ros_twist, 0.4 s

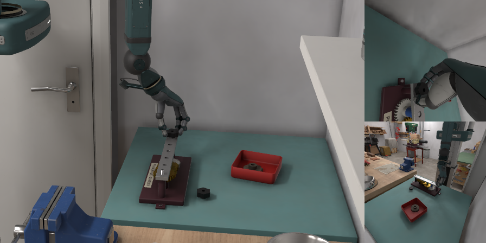R 486 156 99, 12 -27 -96, 72 68 -10, 30, tips 15 24 124, 21 69 125, 4 69 126. Camera 639 -1455 775, -7 93 -37, 100 9 3

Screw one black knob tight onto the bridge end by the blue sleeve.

twist: {linear: {x: 0.002, y: -0.001, z: 0.001}, angular: {x: 0.15, y: 0.15, z: -0.32}}
gripper: {position: 0.014}
thumb: {thumb_x: -0.001, thumb_y: -0.001, thumb_z: 0.001}
index: {index_x: 0.002, index_y: -0.001, index_z: 0.001}
middle: {middle_x: 0.001, middle_y: -0.003, middle_z: -0.001}
